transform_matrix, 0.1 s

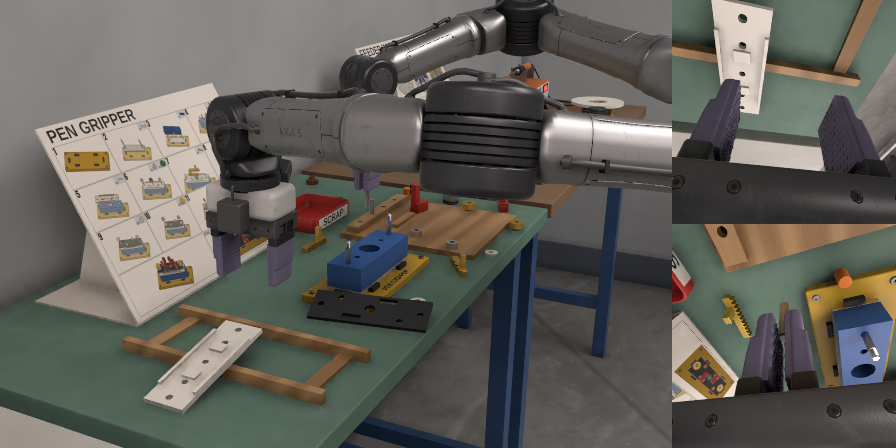R 571 -274 118, 0 0 -100, -92 39 0, 6. L 643 188 138, 0 0 -100, -95 31 1, 62. Base. Camera 379 1118 518, 16 -93 -32, -99 -17 0
right matrix: -0.389 -0.921 0.005 0.571 -0.921 0.389 0.001 -0.274 -0.003 -0.004 -1.000 0.118; gripper: 0.006
left matrix: -0.309 -0.951 -0.005 0.643 -0.951 0.309 0.004 0.188 -0.002 0.005 -1.000 0.138; gripper: 0.062
base: 0.000 0.000 0.000

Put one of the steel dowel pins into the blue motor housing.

right matrix: -0.390 -0.921 -0.003 0.556 -0.921 0.390 0.000 -0.228 0.001 0.003 -1.000 0.135; gripper: 0.000
left matrix: -0.309 -0.951 -0.004 0.644 -0.951 0.309 0.004 0.188 -0.002 0.005 -1.000 0.138
